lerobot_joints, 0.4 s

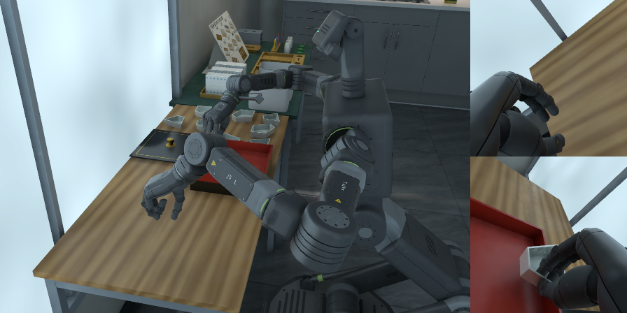R joints 81 61 -70 117 98 -45 -20, 471 -123 107, 12 26 -96, 37 88 28, 0, tips 15 41 124, 24 55 125, 6 55 125, -10 42 56, -22 42 51. L joints 131 84 -107 120 77 -70 38, 466 373 166, 0 0 -100, -100 0 0, 23, tips 16 -28 125, 24 -66 125, 6 -66 125, -10 -41 66, -21 -39 59. Torso joints 174. Base. Camera 146 1173 797, 17 -86 -49, -98 -21 2
{"right_j1.pos": 80.7, "right_j2.pos": 61.2, "right_j3.pos": -70.0, "right_j4.pos": 116.5, "right_j5.pos": 98.3, "right_j6.pos": -44.9, "right_j7.pos": -19.6, "right_grip.pos": 0, "right_thumb_x.pos": 15.3, "right_thumb_y.pos": 41.5, "right_thumb_z.pos": 124.4, "right_index_x.pos": 24.3, "right_index_y.pos": 54.6, "right_index_z.pos": 125.3, "right_middle_x.pos": 6.5, "right_middle_y.pos": 54.9, "right_middle_z.pos": 125.2, "right_ring_x.pos": -10.4, "right_ring_y.pos": 42.2, "right_ring_z.pos": 56.1, "right_little_x.pos": -21.9, "right_little_y.pos": 42.2, "right_little_z.pos": 50.8, "left_j1.pos": 130.9, "left_j2.pos": 84.2, "left_j3.pos": -107.4, "left_j4.pos": 119.8, "left_j5.pos": 77.3, "left_j6.pos": -69.8, "left_j7.pos": 37.9, "left_grip.pos": 24, "left_thumb_x.pos": 15.6, "left_thumb_y.pos": -27.7, "left_thumb_z.pos": 124.6, "left_index_x.pos": 23.8, "left_index_y.pos": -65.8, "left_index_z.pos": 125.4, "left_middle_x.pos": 6.3, "left_middle_y.pos": -65.5, "left_middle_z.pos": 125.5, "left_ring_x.pos": -9.7, "left_ring_y.pos": -40.7, "left_ring_z.pos": 66.2, "left_little_x.pos": -20.9, "left_little_y.pos": -39.4, "left_little_z.pos": 59.2, "t1.pos": 174.3, "forward.pos": 0.0, "left.pos": 0.0, "turn_left.pos": 0.0}

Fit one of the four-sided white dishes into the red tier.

{"right_j1.pos": 79.7, "right_j2.pos": 60.4, "right_j3.pos": -73.3, "right_j4.pos": 116.0, "right_j5.pos": 94.9, "right_j6.pos": -43.7, "right_j7.pos": -18.9, "right_grip.pos": 0, "right_thumb_x.pos": 17.0, "right_thumb_y.pos": 55.3, "right_thumb_z.pos": 119.3, "right_index_x.pos": 22.4, "right_index_y.pos": 48.3, "right_index_z.pos": 122.9, "right_middle_x.pos": 5.8, "right_middle_y.pos": 48.0, "right_middle_z.pos": 122.0, "right_ring_x.pos": -10.6, "right_ring_y.pos": 42.4, "right_ring_z.pos": 56.0, "right_little_x.pos": -21.4, "right_little_y.pos": 42.2, "right_little_z.pos": 50.7, "left_j1.pos": 130.7, "left_j2.pos": 84.2, "left_j3.pos": -107.5, "left_j4.pos": 119.9, "left_j5.pos": 77.2, "left_j6.pos": -69.7, "left_j7.pos": 38.0, "left_grip.pos": 24, "left_thumb_x.pos": 15.5, "left_thumb_y.pos": -27.8, "left_thumb_z.pos": 124.6, "left_index_x.pos": 23.8, "left_index_y.pos": -65.6, "left_index_z.pos": 125.3, "left_middle_x.pos": 6.1, "left_middle_y.pos": -65.0, "left_middle_z.pos": 125.4, "left_ring_x.pos": -9.8, "left_ring_y.pos": -40.9, "left_ring_z.pos": 65.8, "left_little_x.pos": -21.4, "left_little_y.pos": -39.4, "left_little_z.pos": 58.5, "t1.pos": 175.1, "forward.pos": 0.0, "left.pos": 0.0, "turn_left.pos": 0.0}
